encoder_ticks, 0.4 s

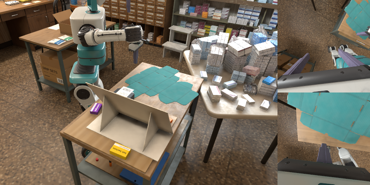R joints 106 30 -108 119 -82 67 -59, 361 -57 90, 0 14 -99, -58 -81 -11, 0. L joints 0 136 31 104 143 -100 33, 322 301 388, 0 0 -100, 0 -100 0, 128. Torso joints 385. Base. Camera 244 -1471 811, 9 81 -58, 100 -8 3
3252,2392,823,3401,1118,2814,1372,0,2042,3596,2406,3230,3672,910,2420,128,385,0,0,2048

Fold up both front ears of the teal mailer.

3252,2391,823,3401,1118,2815,1372,0,2044,3594,2406,3232,3672,911,2420,128,385,0,0,1903
